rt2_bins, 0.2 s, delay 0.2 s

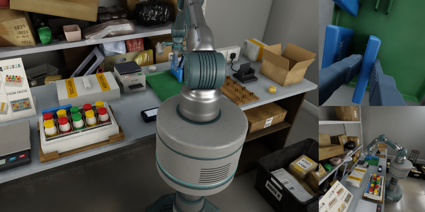R 684 -126 83, 0 0 -100, -17 99 0, 19. Base. Camera -651 340 790, 79 -21 -58, -25 -97 1

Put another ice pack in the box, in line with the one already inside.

0 127 129 159 128 128 130 228 128 128 128
